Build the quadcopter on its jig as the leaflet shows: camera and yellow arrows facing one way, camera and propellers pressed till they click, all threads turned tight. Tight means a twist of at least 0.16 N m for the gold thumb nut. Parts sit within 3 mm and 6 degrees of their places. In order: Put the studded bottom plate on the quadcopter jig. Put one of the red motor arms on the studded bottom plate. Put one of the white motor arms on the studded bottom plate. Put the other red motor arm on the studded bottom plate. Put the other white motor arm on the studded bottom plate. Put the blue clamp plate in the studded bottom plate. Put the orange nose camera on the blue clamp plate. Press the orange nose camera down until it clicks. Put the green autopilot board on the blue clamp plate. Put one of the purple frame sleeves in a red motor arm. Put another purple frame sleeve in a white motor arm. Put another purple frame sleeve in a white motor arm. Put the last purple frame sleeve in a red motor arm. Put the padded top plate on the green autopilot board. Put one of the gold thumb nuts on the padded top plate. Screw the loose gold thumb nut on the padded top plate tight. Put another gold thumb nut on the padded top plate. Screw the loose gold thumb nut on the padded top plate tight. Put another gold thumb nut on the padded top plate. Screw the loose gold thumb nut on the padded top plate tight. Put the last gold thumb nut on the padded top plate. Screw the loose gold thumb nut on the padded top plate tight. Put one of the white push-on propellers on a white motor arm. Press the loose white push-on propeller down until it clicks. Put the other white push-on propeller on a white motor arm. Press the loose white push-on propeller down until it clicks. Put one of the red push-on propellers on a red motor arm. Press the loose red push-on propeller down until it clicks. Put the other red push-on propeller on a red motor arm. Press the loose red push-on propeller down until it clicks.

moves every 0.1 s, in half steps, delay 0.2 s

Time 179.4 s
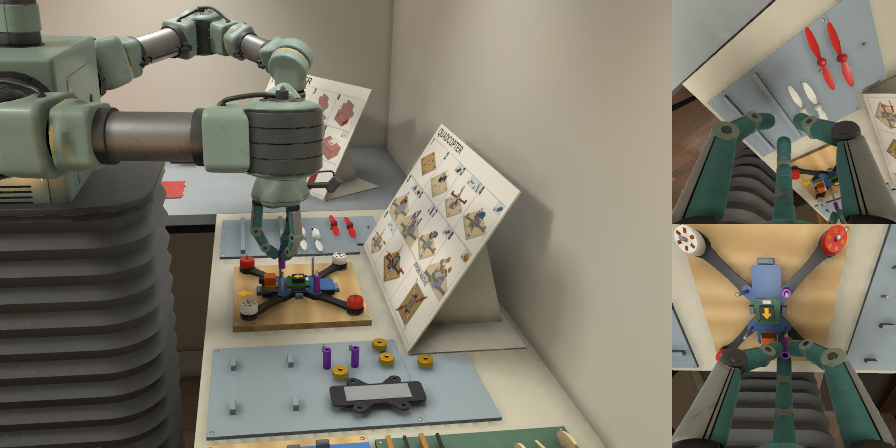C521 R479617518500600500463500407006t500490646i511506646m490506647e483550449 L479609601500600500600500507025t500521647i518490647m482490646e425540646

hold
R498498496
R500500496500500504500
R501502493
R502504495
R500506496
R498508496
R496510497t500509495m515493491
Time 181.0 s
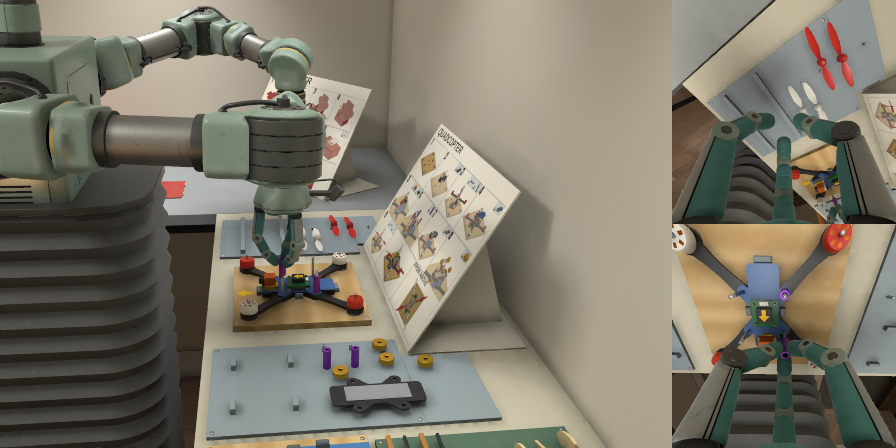C521 R479620518498600500463499407006t500490646i511506646m490506647e483552448 L479609601500600500600500507025t500521647i518490647m482490646e425540646

R498498496
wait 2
R498510496e499518498
R498522496
R498536496
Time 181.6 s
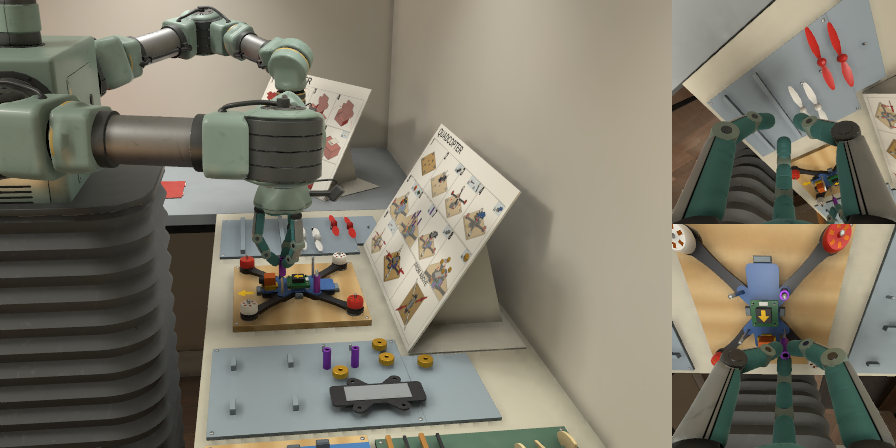C521 R479620518498600500463499407006t500490646i511506646m490506647e483552448 L479609601500600500600500507025t500521647i518490647m482490646e425540646

R498542496
R498540496
R498532496t500507497i489495495m512495494
R498520496t500502499i496498498m504498498
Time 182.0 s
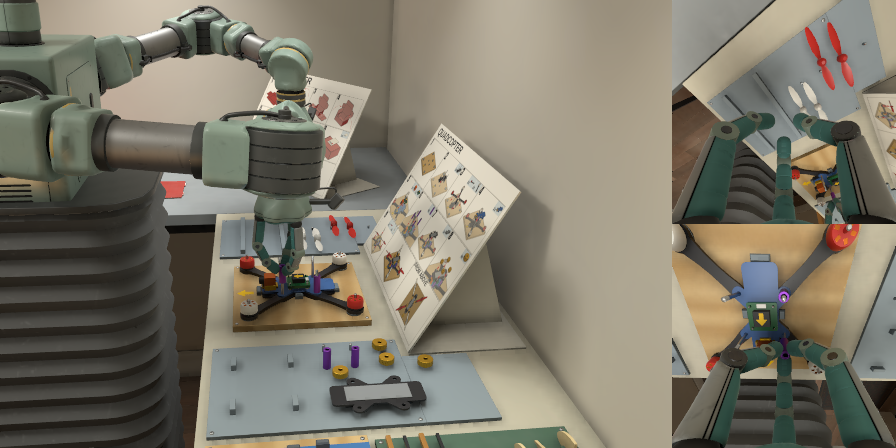C521 R479624517498600500463499407006t500490646i511506646m490506647e483556448 L479609601500600500600500507025t500521647i518490647m482490646e425540646

Rt500499500i501500500m499500500
Rt500498500i502501500m498501500
Rt500497500i503502500m498502500
Rt500497500i504503500m497503500
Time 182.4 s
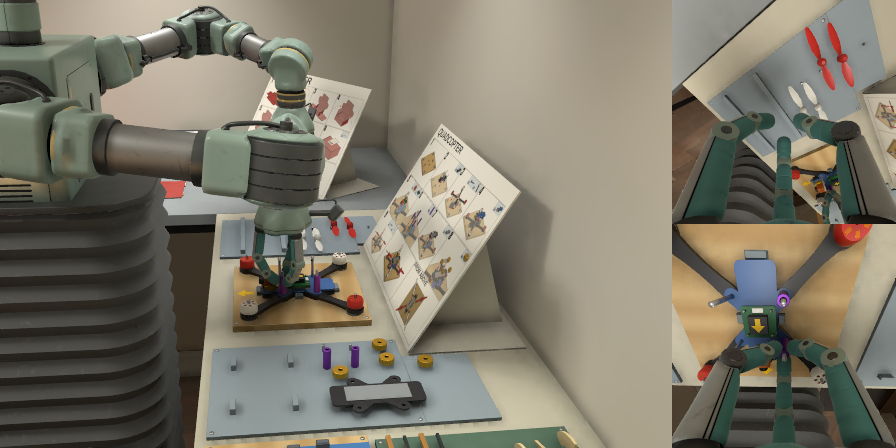C521 R479629517498600500463499407008t500488647i511506646m489506647e483559448 L479609601500600500600500507025t500521647i518490647m482490646e425540646

Rt500495500m496503500
hold
hold
Rm499500500
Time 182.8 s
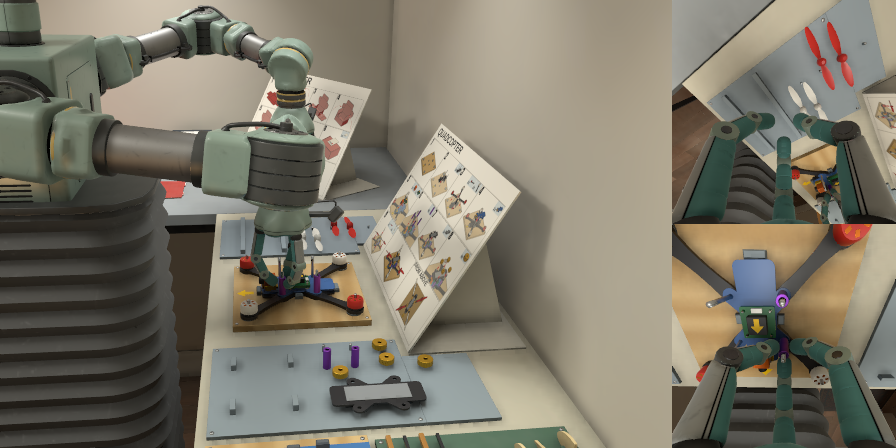C521 R479629517498600500463499407016t500484647i515508646m486509647e483559448 L479609601500600500600500507025t500521647i518490647m482490646e425540646

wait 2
R501476493t500498500i501501500m498501500
R505456484
R518442449
R532444412
